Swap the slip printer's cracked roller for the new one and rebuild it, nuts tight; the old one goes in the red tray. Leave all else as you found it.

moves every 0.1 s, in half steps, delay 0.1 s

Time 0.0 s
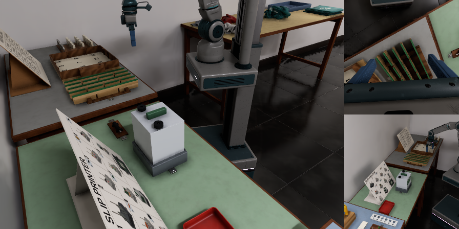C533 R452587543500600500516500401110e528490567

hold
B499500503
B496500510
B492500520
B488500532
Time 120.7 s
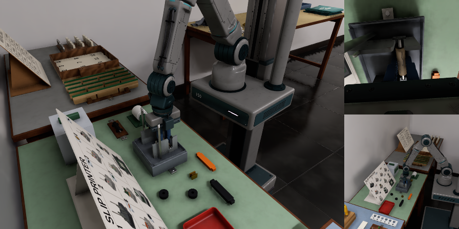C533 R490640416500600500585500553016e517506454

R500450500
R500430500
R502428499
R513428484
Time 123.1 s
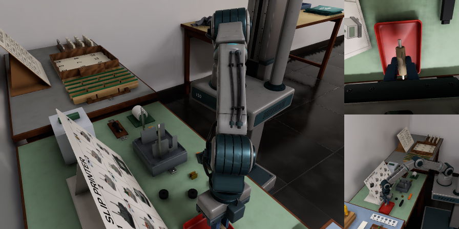C533 R525636331500600500585500552016e537541411

hold
hold
R498520501500502500500
R497544502
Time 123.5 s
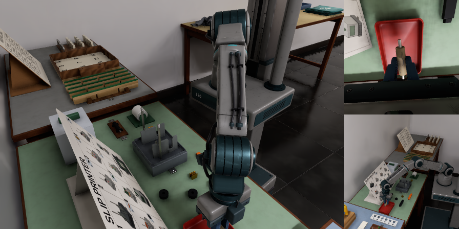C533 R525636331500600500585500552016e537541411

R496564501500502500500
R496566501
R498554501
R498536501
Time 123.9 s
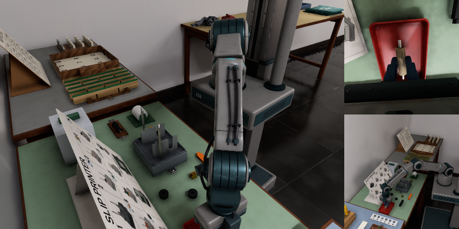C533 R525647331500600500586500551016e536547409

R500516500
R500504500
hold
hold
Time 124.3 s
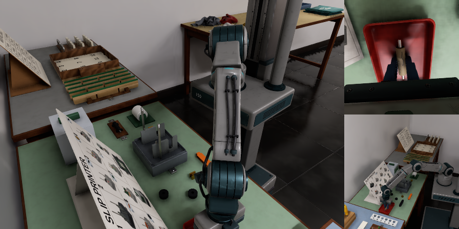C533 R524652331500600500586500551016e536550408

R500500500500500500517
hold
hold
hold
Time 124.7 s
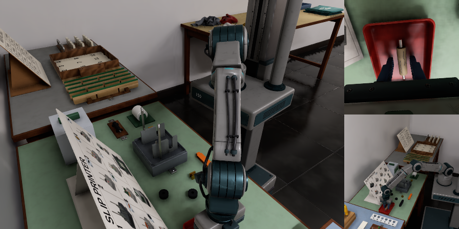C533 R525652331500600500586500551033e536550408

hold
hold
R499464503
R496426505
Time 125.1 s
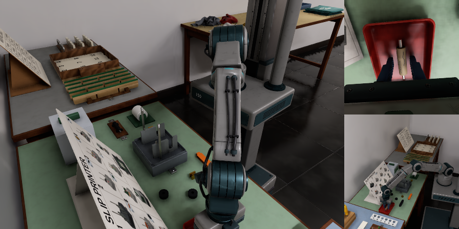C533 R525651331500600500586500551033e536550408

R492392513
R486388522
R476386533
R468392546
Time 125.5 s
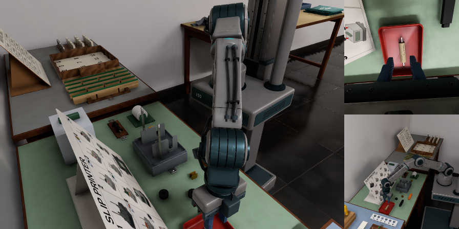C533 R523631334500600499586500551033e536538413

R461400557
R454410567
R446422577
R442434585
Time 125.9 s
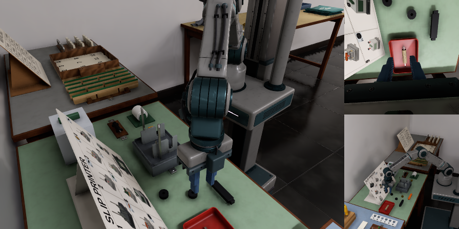C533 R514611346500600499586501551033e533522425

R439448592502498499500
R436458594
R432468596
R432476599
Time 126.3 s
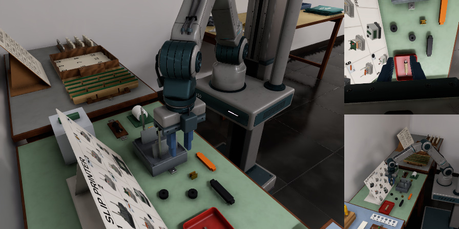C533 R501601364500600499585500552033e530509440

R431484602
R430488600
R430494600
R430500600
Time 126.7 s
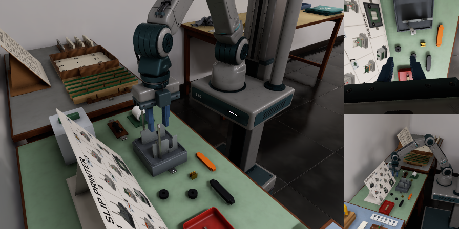C533 R487597384500600500585500552033e527502453

R430504600
R430506600
R431510602e490492536
R431516602
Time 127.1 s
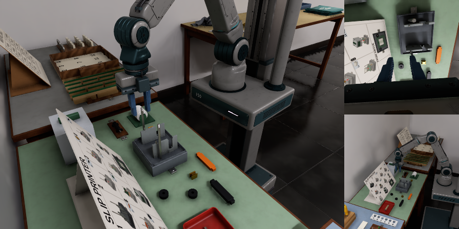C533 R473598405500600500585500552033e525499463

R432520599501498502500
R431524597
R433532598
R434540595
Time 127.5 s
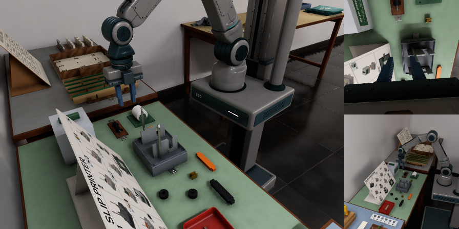C533 R459603425500600500585500553033e521498469

R436550591
R440560586
R447574579
R452584571
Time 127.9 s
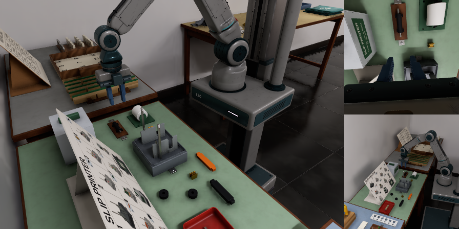C533 R447614443500600500585500553033e512502474

R460598556
R469604543500498500500
R482604527
R488592515
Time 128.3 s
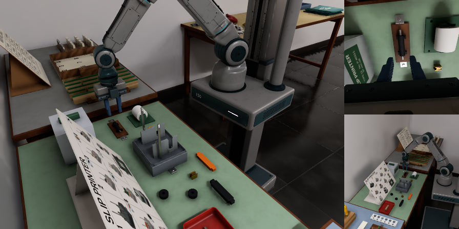C533 R439634454501600500584500554033e499511476

R496558505
hold
hold
hold
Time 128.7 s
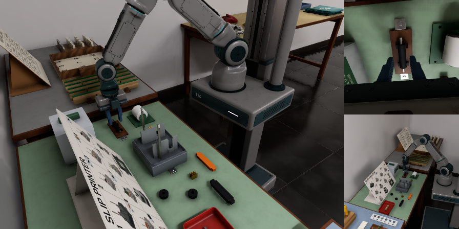C533 R438644455500600500584500554033e492518475

R500500500
R502508499
R503522498
R503534498
R502536499
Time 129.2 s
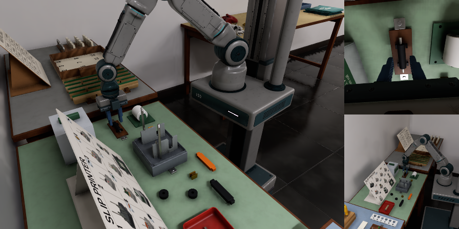C533 R439645455500600500584500554033e491518475

R500526500
hold
hold
R500500500
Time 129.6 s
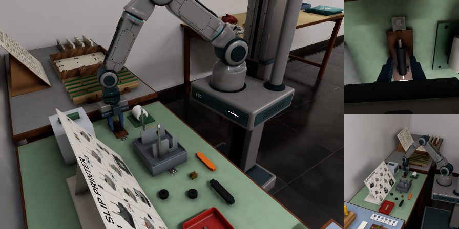C533 R439651455500600500584500554033e489522474

R500500500500502500466
hold
hold
hold
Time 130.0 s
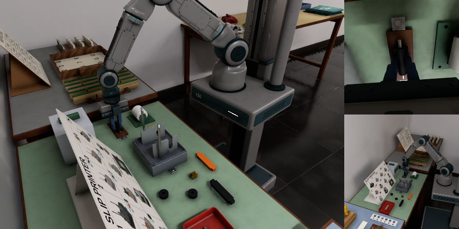C533 R439651455500600500585500553017e489522474

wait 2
R502472499
R508442497
R527414497e555440504
R552408494
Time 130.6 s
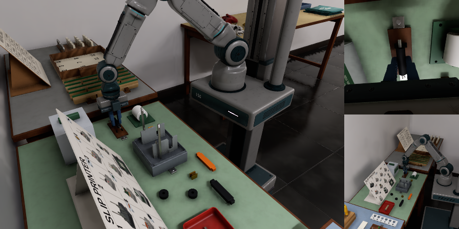C533 R440643454500600500585500553017e491518475

R579420488
R598440485
R610462477
R611472468
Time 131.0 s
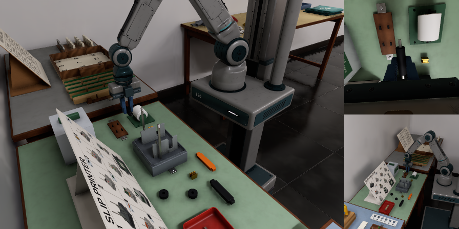C533 R456629452499600500585501553017e507504476

R606476453
R596474435
R581476416
R568478404
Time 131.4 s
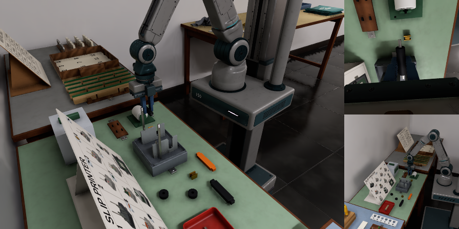C533 R477623441500600500585500553017e522497474

R556484397
R549492397
R538514417
R524530446
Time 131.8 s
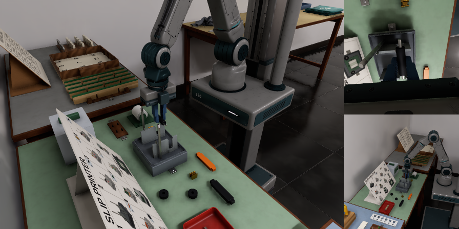C533 R488621421500600500585500553017e527496467

R512526475
hold
R500500500
hold
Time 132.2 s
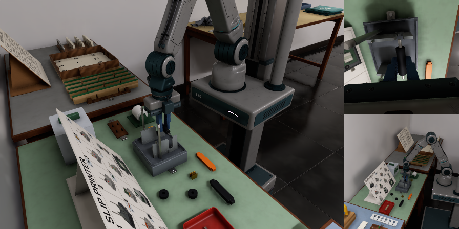C533 R491625416500600500585500553017e526499461

hold
hold
R500520500504500502500
R499542503508500504500
R498560504510500508500
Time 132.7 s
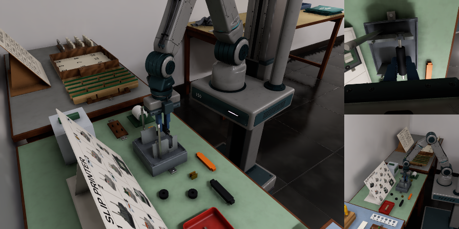C533 R490626416500600501585500553017e525499460

R498560504510500508500
R498546501
R501530497
R502514496
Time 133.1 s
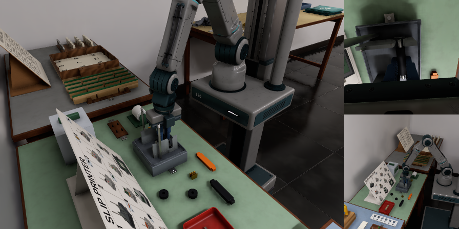C533 R490637417496600507585500553017e523505451

R505508497496500498500
R502506496491500494500
R500508500487500492500
R500506500491500494500
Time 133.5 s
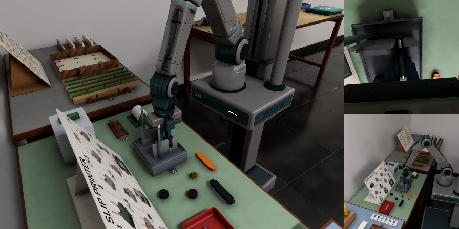C533 R490640416497600504585500553017e521506451

R500504500496500498500
hold
hold
R500502500500500500517
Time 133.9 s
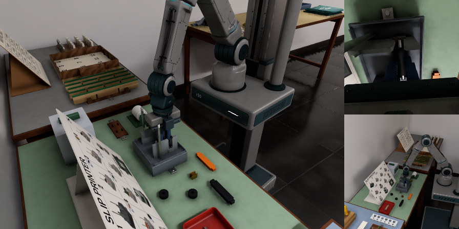C533 R490640416500600500585500553017e518506453

hold
hold
hold
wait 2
R500468500500514500500
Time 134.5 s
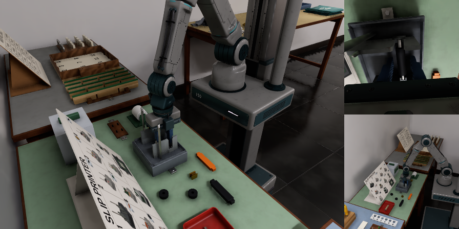C533 R490641416500600500585500553034e518506453

R502436499497532499500
R507410493496548501500
R513406487496558501500
R519412475496564501500
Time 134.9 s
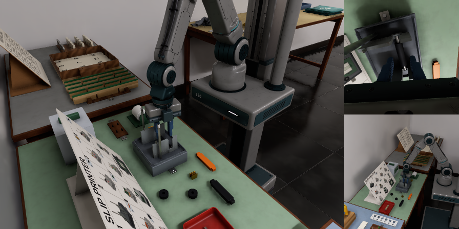C533 R491630416500600499593501536034e524501458

R526428468496566501500
R536456454496566501500
R547484442496566501500
R556514433497562499500e534512453
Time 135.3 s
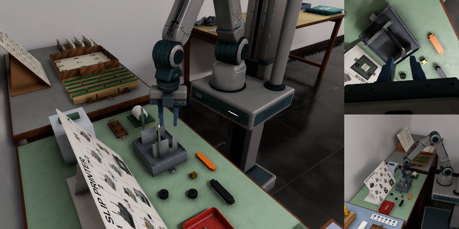C533 R496615409497600496600502491034e536495462

R558538429496558501497
R557558430496558501500
R551572439496560501500
R540586452496560501500
